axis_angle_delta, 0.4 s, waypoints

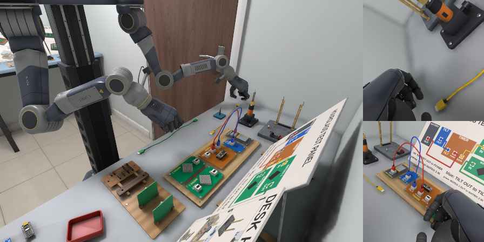R 496 37 112, -13 37 -92, 94 34 0, 10, tips 17 29 106, 17 65 108, 6 43 74, -10 40 66, -22 39 59. L 497 573 40, -6 33 -94, -99 -16 0, 13, tips 18 -27 107, 18 -66 108, 6 -43 74, -10 -41 66, -21 -39 60. Base. Camera 913 -362 491, -57 63 -53, 74 68 1

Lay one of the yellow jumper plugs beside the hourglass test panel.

right position: 0.0 0.0 0.0; rotation: 0.00 1.00 -0.05 0.1; gripper: 1.1; index: 0.0 0.0 0.0; middle: 0.0 0.0 0.0; ring: 0.0 0.0 0.0; little: 0.0 0.0 0.0
left position: 0.1 -0.2 -0.4; rotation: 0.60 -0.80 0.05 0.1; gripper: 1.3; thumb: 0.0 -0.1 0.0; index: 0.0 0.1 0.0; middle: 0.0 0.0 0.0; ring: 0.0 0.0 0.0; little: 0.0 0.0 0.0
base: 0.0 0.0 0.0
